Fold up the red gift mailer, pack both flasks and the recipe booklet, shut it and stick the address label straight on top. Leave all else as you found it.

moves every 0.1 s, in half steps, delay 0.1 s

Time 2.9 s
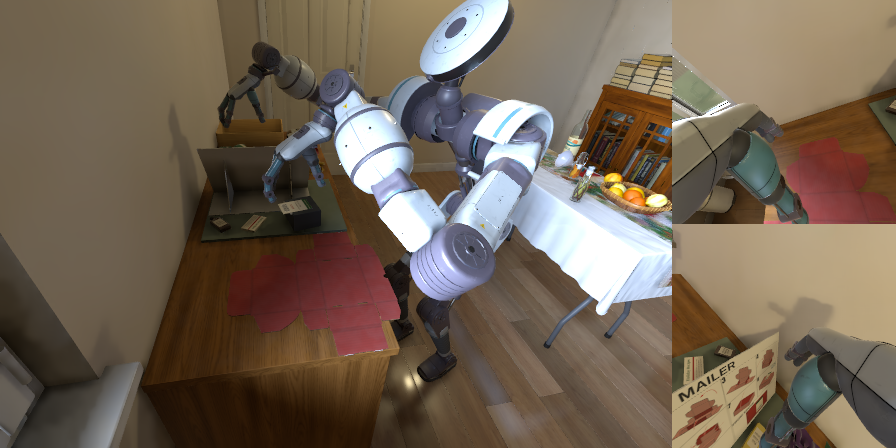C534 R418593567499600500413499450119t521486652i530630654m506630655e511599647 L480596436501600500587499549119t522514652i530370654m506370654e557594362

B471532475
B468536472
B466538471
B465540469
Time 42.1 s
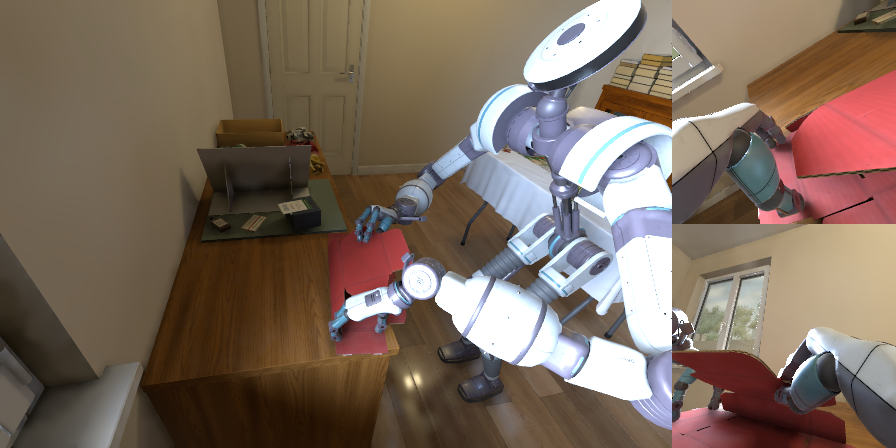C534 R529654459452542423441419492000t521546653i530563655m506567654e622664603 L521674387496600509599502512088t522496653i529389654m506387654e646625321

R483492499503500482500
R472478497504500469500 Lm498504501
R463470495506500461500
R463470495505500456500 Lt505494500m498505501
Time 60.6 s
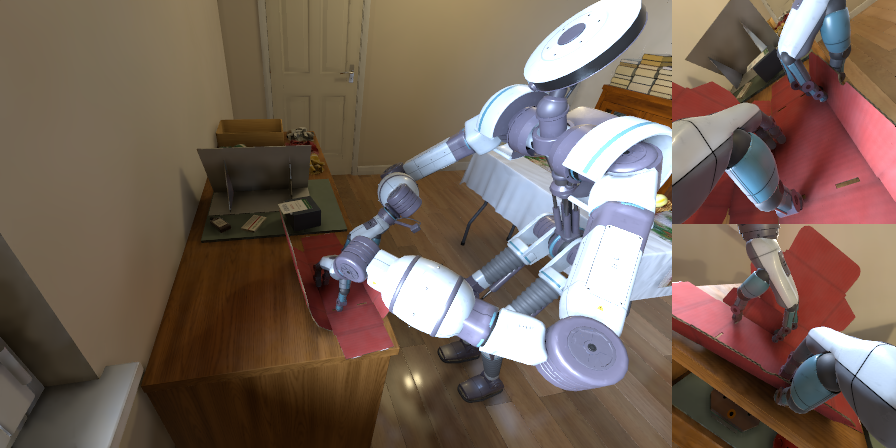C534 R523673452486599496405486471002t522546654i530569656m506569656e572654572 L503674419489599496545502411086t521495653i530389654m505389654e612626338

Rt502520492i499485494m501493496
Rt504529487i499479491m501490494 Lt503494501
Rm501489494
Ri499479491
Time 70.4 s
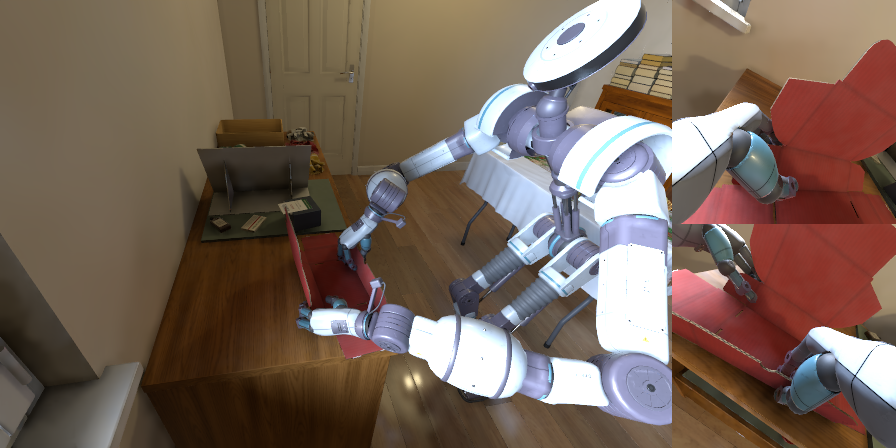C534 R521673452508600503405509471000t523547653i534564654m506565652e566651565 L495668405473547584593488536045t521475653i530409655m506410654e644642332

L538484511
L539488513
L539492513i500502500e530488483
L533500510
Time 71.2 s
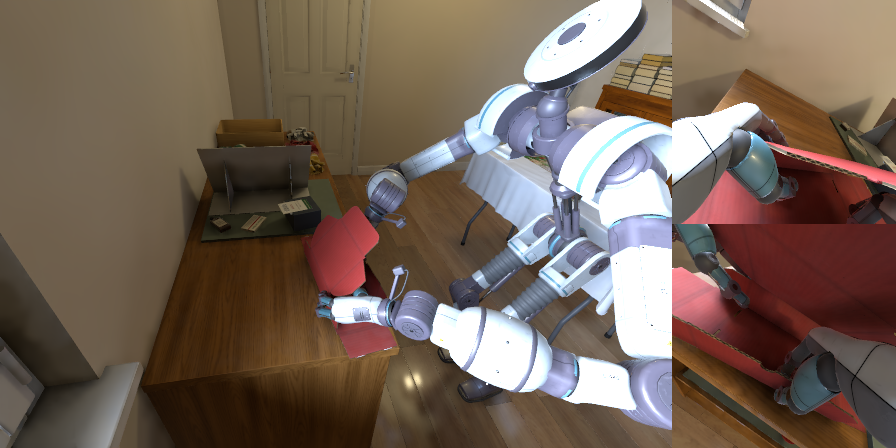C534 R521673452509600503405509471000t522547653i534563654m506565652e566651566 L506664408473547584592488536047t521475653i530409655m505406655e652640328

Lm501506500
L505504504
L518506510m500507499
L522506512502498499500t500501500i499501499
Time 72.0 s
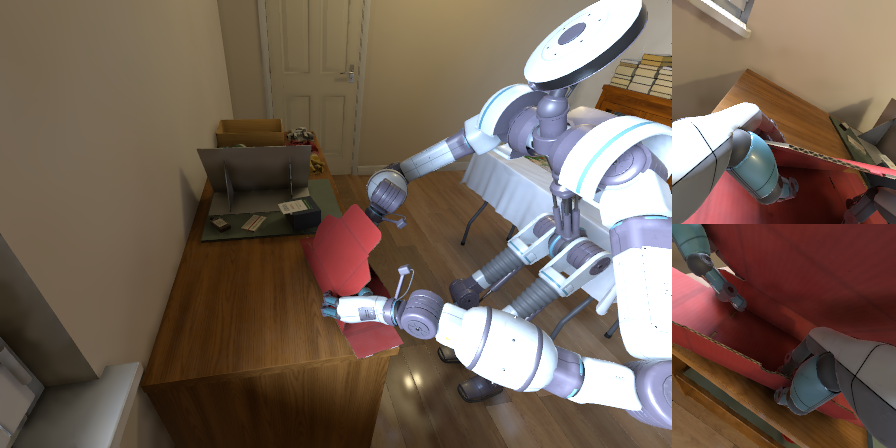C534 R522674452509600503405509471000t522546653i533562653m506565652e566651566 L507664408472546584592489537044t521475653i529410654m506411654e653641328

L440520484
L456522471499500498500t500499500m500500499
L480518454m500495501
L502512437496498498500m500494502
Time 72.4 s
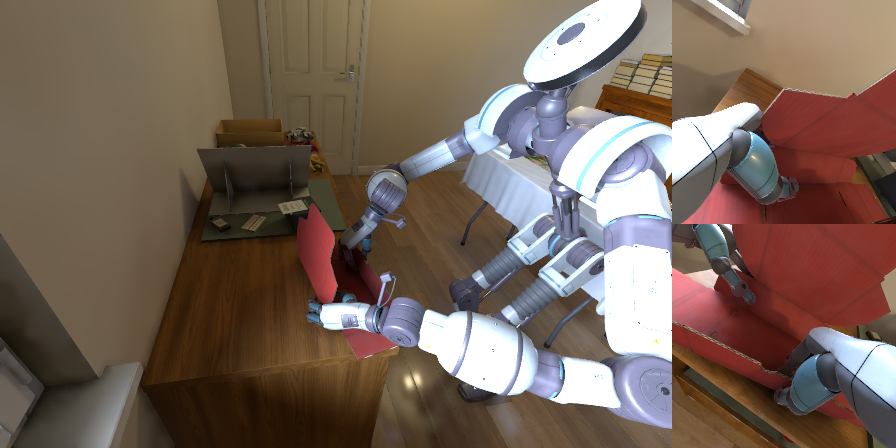C534 R521674452509600503405510471000t522546653i533562653m506565652e566651565 L499667403473547584592488537043t521475653i529409655m506414653e647640330

L513508435492500498500
L515504438486500497500
L516504440482500495500m500499500e519460471
L513502454485500495500
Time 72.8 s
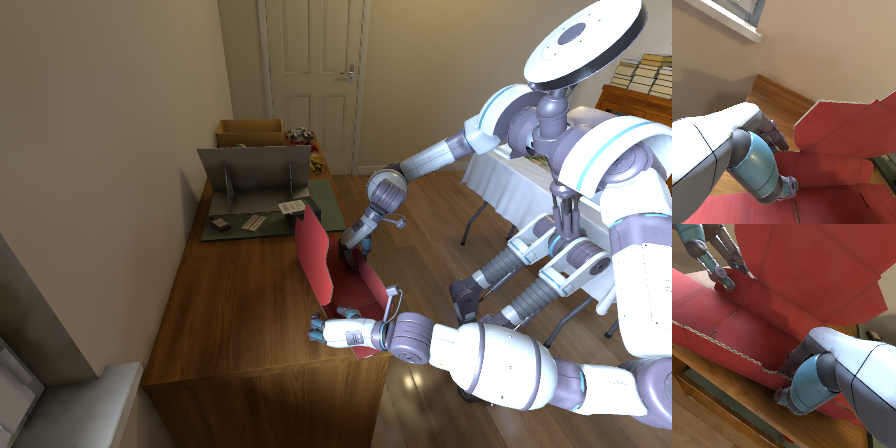C534 R521674452509600503405510471000t522546653i533562653m506565652e566651565 L503668390474554580592489538045t521475653i529409655m506410655e652634324

L505502475492500495500
hold
hold
L497504499500500500500
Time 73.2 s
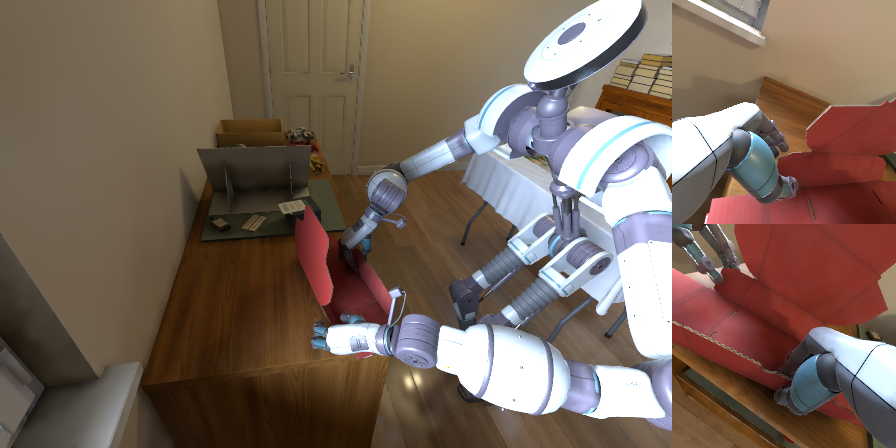C534 R521674452509600503405510471000t522546653i533562653m506565652e566651565 L504668387475557578592489538045t521475653i529409655m506409655e653632323

L497504499
R503530501501496497500 L508506505500496500500
R503530498501488497500 L527510516500492500500
R504530500502486499500 L546510523500490500500
L556504524
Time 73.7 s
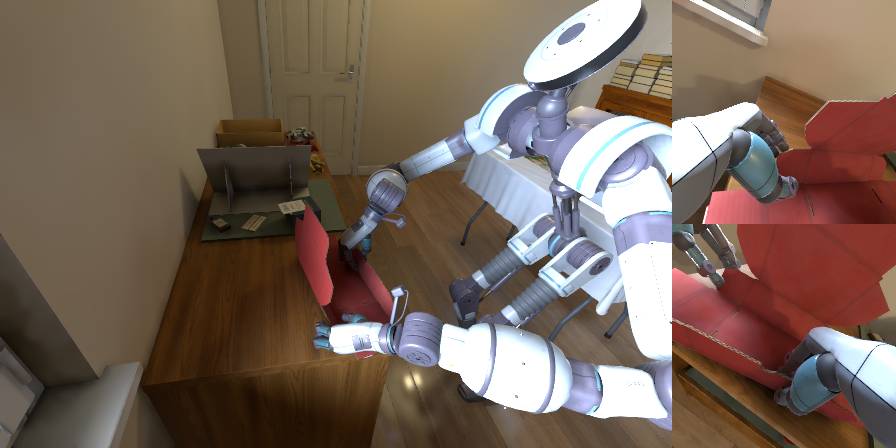C534 R521674452509600503406510467000t522545653i533562653m506564652e566650567 L508669389472557577590489542045t521474653i529409655m506409655e658632322

L556496524
R503530501502498496500 L552494533i501501499
L539494546i501502499e522502498
L524496556i501503499
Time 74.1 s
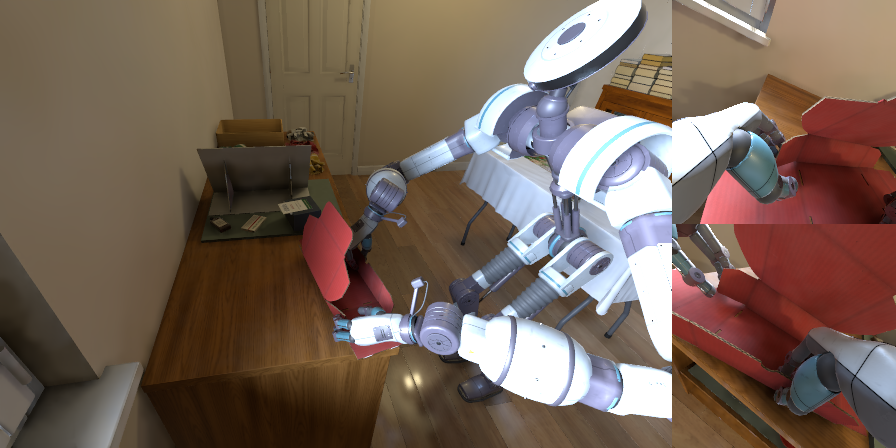C534 R521674452509600503407510465000t522545653i533562653m506563652e566650567 L519668395470557576589489544046t521475653i530407655m506409655e666632321

L505498561
L490500563500500500500i500503500
L479502563497494502500i500503500
L472502563495488508500
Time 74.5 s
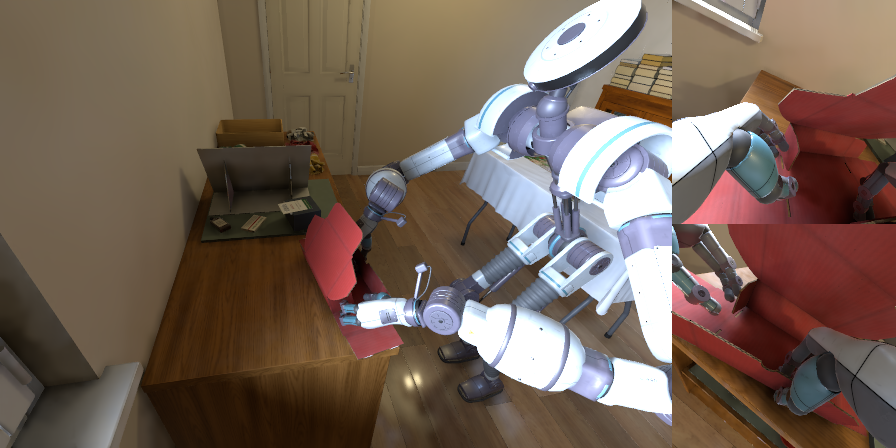C534 R521674452509600503407510465000t522545653i533562653m506563652e566650567 L520667407469557576589490544045t521475653i530410654m506409655e663641327

L474504548494486509500
L482504523
L501504490501502497500i499499500
L522504457506514491500e517428442
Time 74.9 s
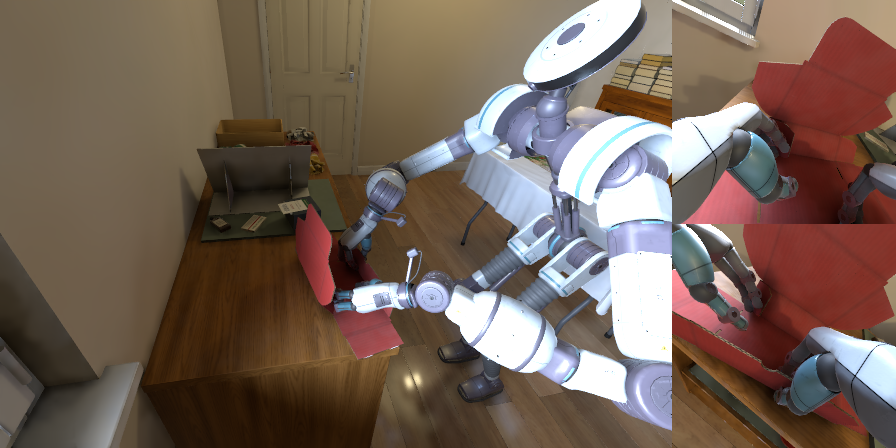C534 R521674452509600503407510465000t522545653i533562653m506563652e566650567 L516667415462558572586495551044t521474653i530411654m506409655e660649333

L537504429506516491500i499498500e534400424
L541504415e550404433
L547508413i500499500
L559514417
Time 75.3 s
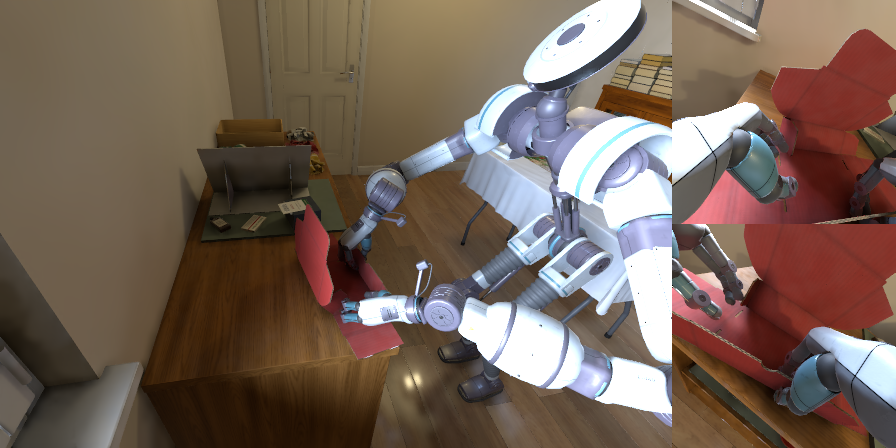C534 R521674452509600503407510465000t522545653i533562653m506563652e566650567 L524667402470558576589490544045t521475653i529410654m506409655e670631320

L572516438498500497500i501500500
L582514472490500495500
L568508514480502491500
L536504546474502488500
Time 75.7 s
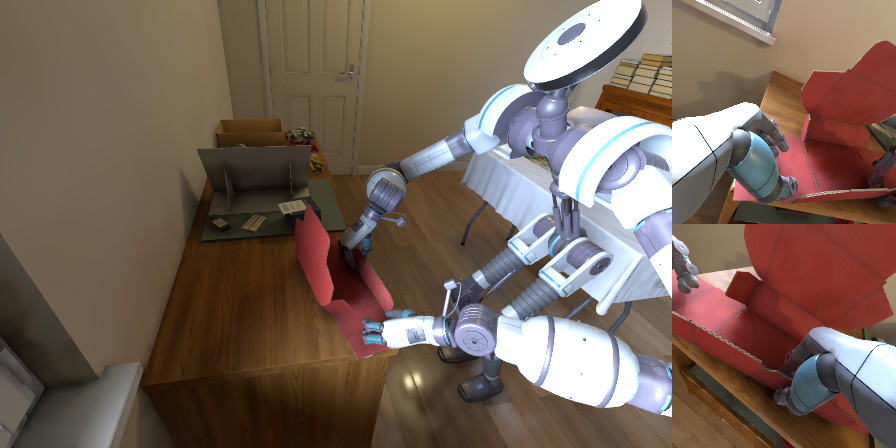C534 R521674452509600503407510465000t522545653i533562653m506563652e566650567 L540670392471562573589490544045t521475653i530410654m506409655e683619315

L497500552477502491500
L463500535487500494500
L443502511498500497500
L434504493506500501500e454524513
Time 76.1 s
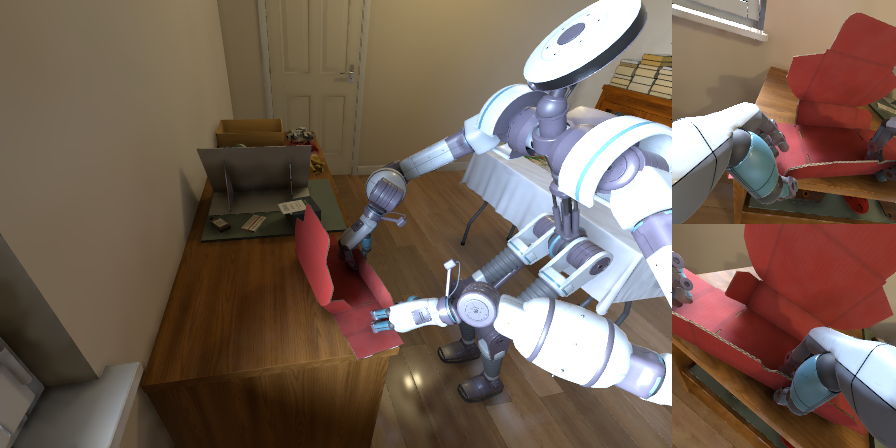C534 R521674452509600503407510465000t522545653i533562653m506563652e566650567 L539670400474572565589491545045t521475653i530410654m506409655e675628319

L434504493512500504500
L435506506519500507500
L443508527520500506500
L454508543519498507500
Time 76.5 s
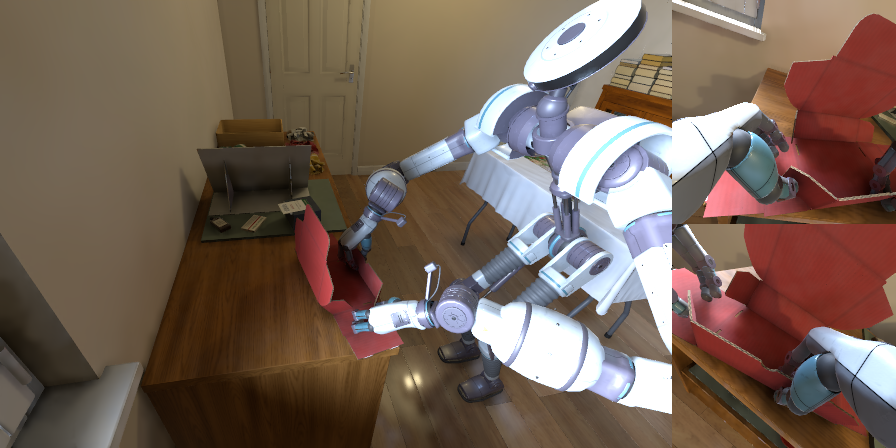C534 R521674452509600503407510465000t522545653i533562653m506563652e566650567 L526670400473564572589489544046t521476653i530410654m506409655e667634322

L468506558512498504500
L481504567503498501500
L489500554496500500500t501499500
L495502529
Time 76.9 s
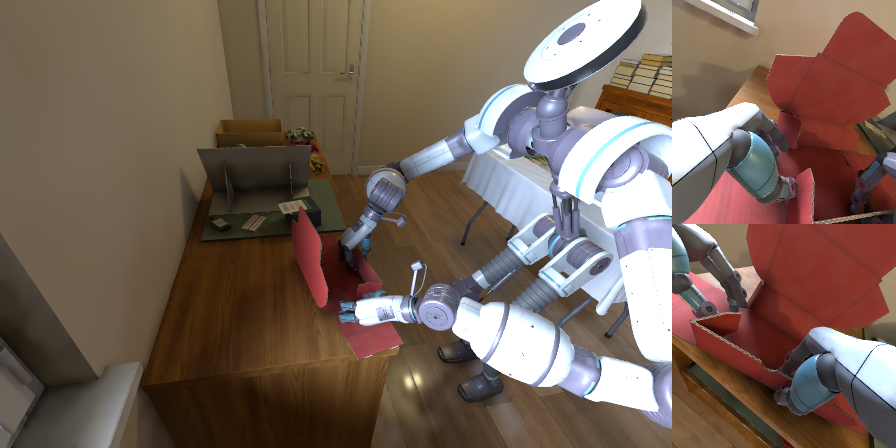C534 R521674452509600504407510465000t522545653i533562653m506563652e566650567 L520670412471559575589488543045t521474653i530410654m506409655e661644329

Lt501500500i500499501
L497504499
hold
Lt501501500
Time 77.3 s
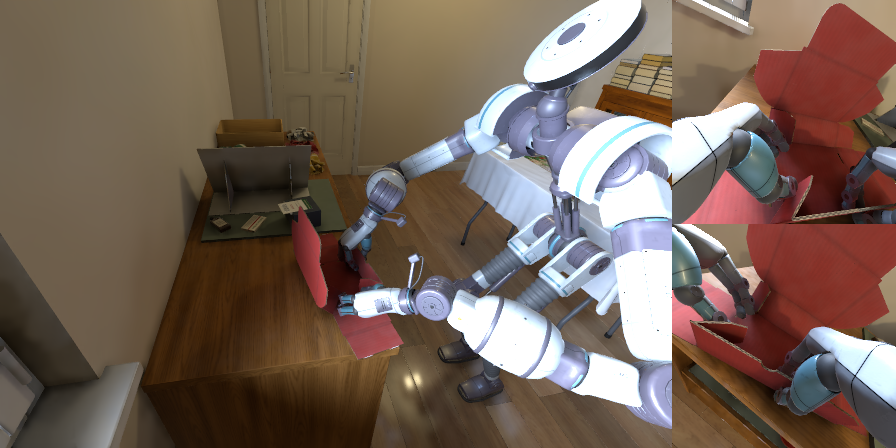C534 R521674452509600503407510465000t522545653i533562653m506563652e566650567 L520670414471560574589489543044t521474653i530410655m506409655e661645330

hold
L503504482503500501500t501504500i499496500m500498500
L510504449506500501500t501508500i499493500m500495500e530462469
L520504423506500501500t500509500i499492499e545442455
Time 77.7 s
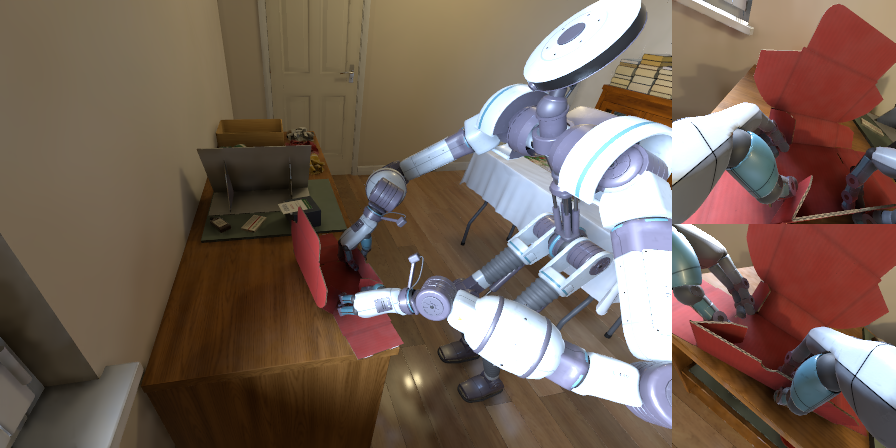C534 R521674452509600503407510465000t522545653i533562653m506563652e566650567 L521670412471559575590489543047t522475653i529408655m506408655e663642327

L526502415i500494499e550432452
L533500429494496502500t499501500i501499500e550444463
L535494447480492506500i501502500e550464478
L534490469470490509500e546490494
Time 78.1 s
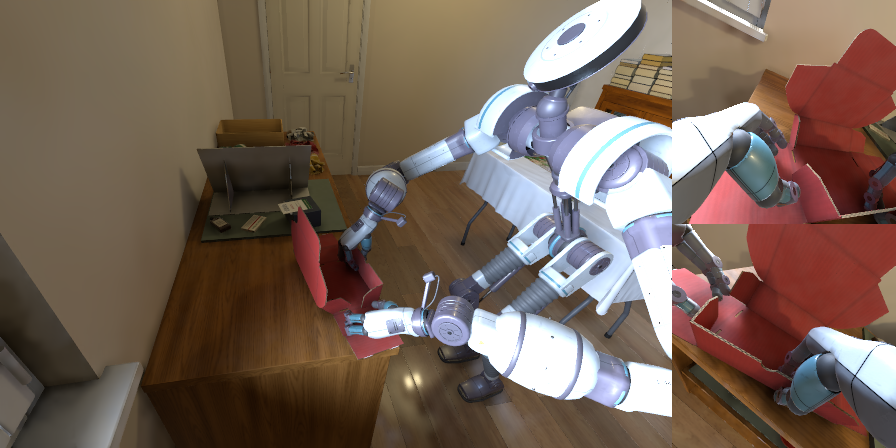C534 R521674452509600503407510465000t522545653i533562653m506563652e566650567 L527670396468560573589491545059t522482653i530402655m506404655e674631320

L531488482464490511500t500499500e539510506
L531486490458488512500t500499500e535524513
L535482492449484516500e533532519
R501522502 L538480492443480518500e529540524
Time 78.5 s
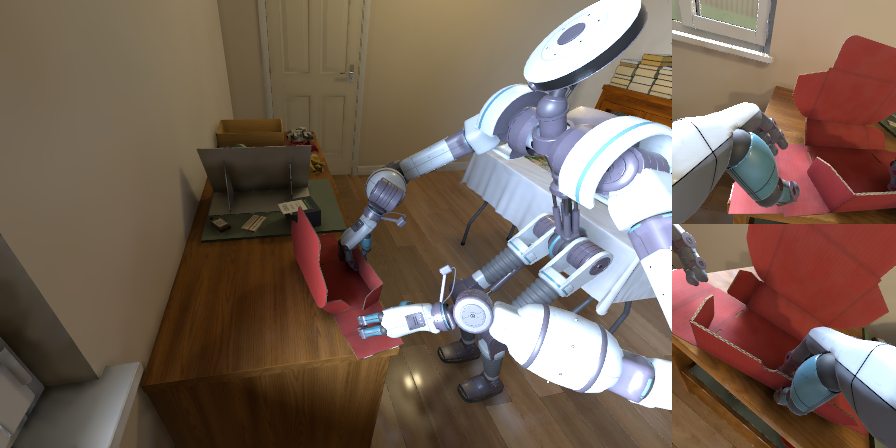C534 R521674452509600503407510465000t522545653i533562653m506563652e566650567 L534667391458574552585512552057t522481653i530404654m506404655e682634322

R497510502 L539480494438480518500e523544528
R493498500503500493500 L539482494438480518500e519550533
R490486499507500486500 L541482493439480520500e518550536
R489476498509498480500 L538494497439480520500e517556541
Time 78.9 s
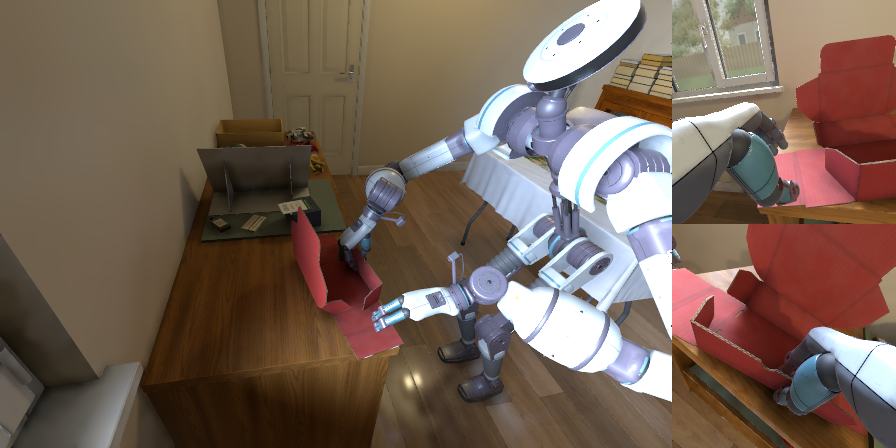C534 R521673452512599505407513465000t522545653i533562653m506564652e564649565 L542663388443581512574544551056t522481653i530404654m506404655e687642327

R490470495509498477500 L533508503439484523500e518560548
R490472495508500476500 L523524507445488521500e520558549
R487472494510500475500 L514536510454492517500e518550543
R487474494511500476500e466466465 L505530508470496512500
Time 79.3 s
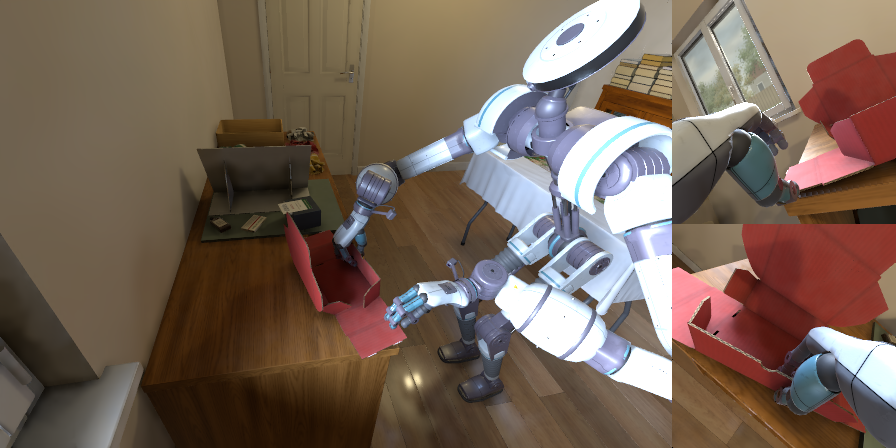C534 R519667451528596511411530466000t522545653i533562653m506564652e558645558 L547665387433570475561571534056t522480653i530404654m506404655e690653336

R487476494509500477500e459452474 L502518506485498507500
R488480496507500481500e464456485 L489506498
Re481476493 L469502489
R497498499 L450500482
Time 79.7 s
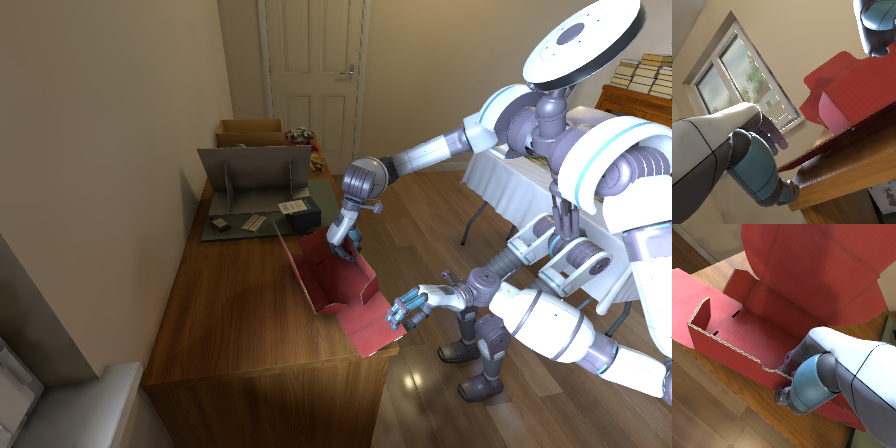C534 R517662450541590516416544468000t522545653i533562653m506564652e552637554 L546668387431564467558577527056t522480653i530404654m506404655e689656338

L445500481
R504508502498500504500 L458500486
R509516504494500513500 L480500491
R515524505492500521500 L496500498
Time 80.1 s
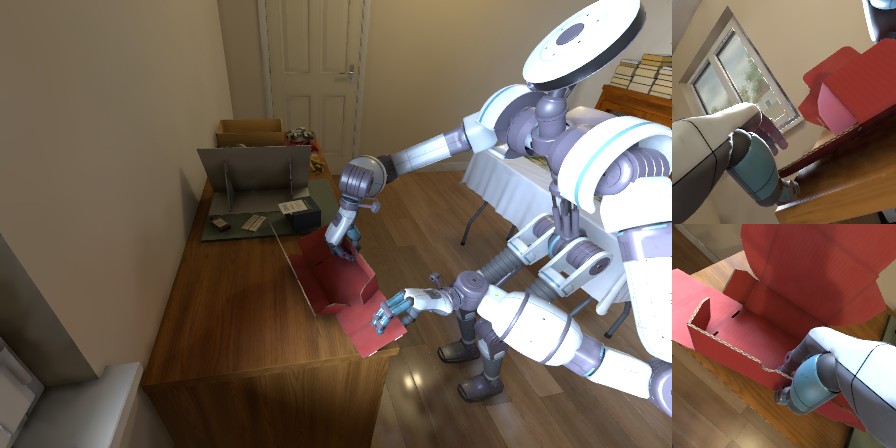C534 R518663451539591516415542468000t522545653i533562653m506564652e553638556 L537668383431564467558577528056t522480653i530404654m506404655e684657339

R516526506492500524500
R514530507491500523500
R512530504491500523500
R510530505491500523500
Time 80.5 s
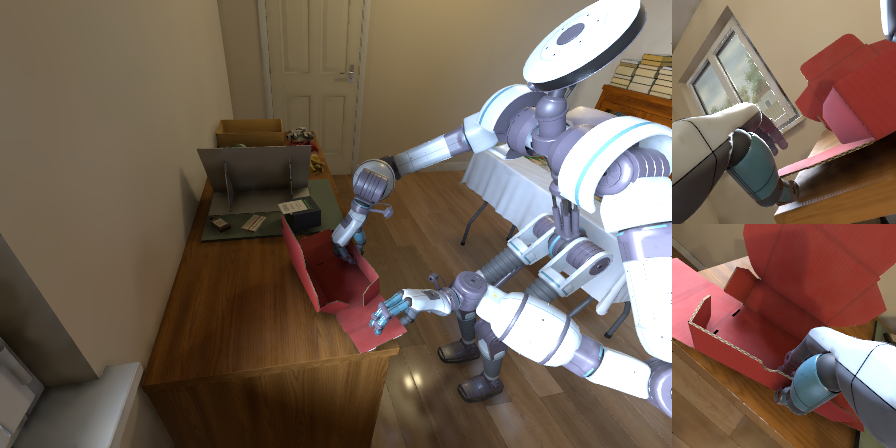C534 R520668451524597510410525466000t522545653i533562653m506564652e558642563 L537667383431564467558577528056t522481653i530404654m506404655e684657339

R509530504491500523500
R511532502494500516500
R512536500498498508500
R509532499
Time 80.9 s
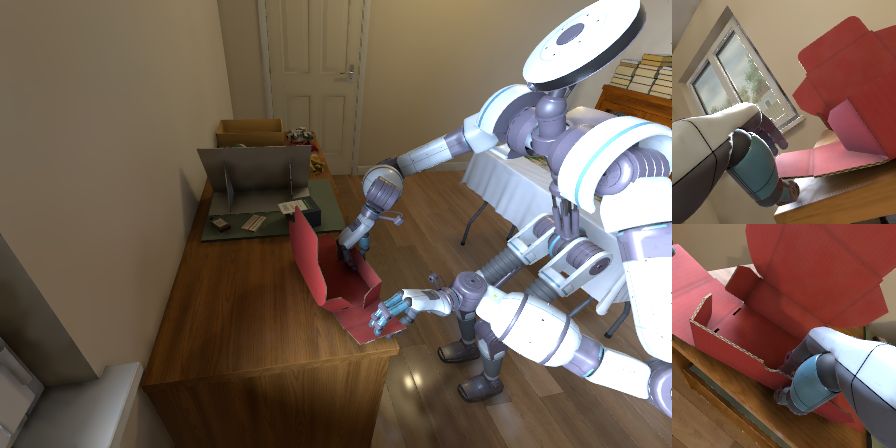C534 R521674452510599504407511465000t522546653i533562653m506564652e563646568 L537667383430564467558577527057t521481653i530404654m506404655e684657339

R509530499
R507530500
Lt500499500
hold
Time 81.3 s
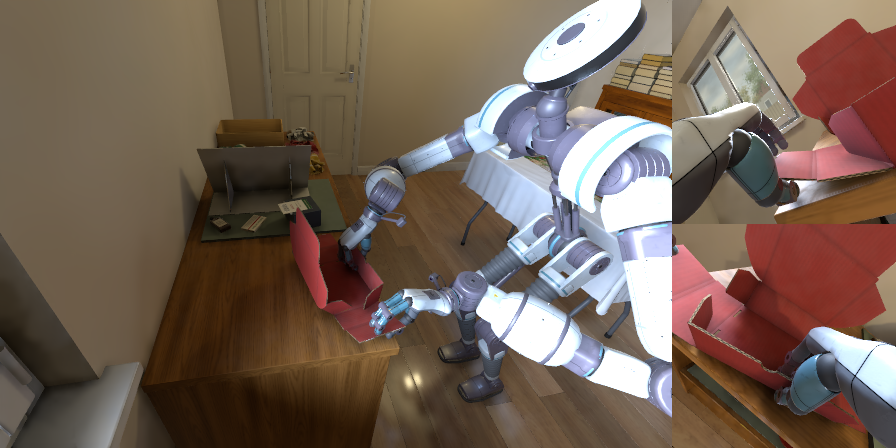C534 R521674452508600504407509465000t522546653i533562653m506564652e564646569 L537667383430564467558577527057t521481653i530404654m506404655e684657339

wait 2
L497500499
hold
Lt500498500
hold
Lt500498501
L499496498502498499500
L504476502504482495500e474520519
L506454506505466490500
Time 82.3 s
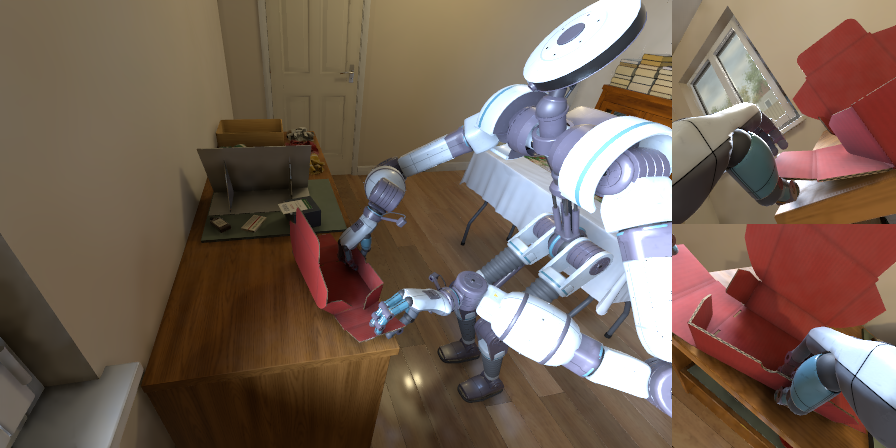C534 R521674452508600504407509465000t522546653i533562653m506564652e564646569 L537667383431564467558577529056t521480654i530404654m506404655e683658340

L502446511507458488500
L496452509510456489500t500499499
L492454505517458489500
L489456505524464489500e407548581
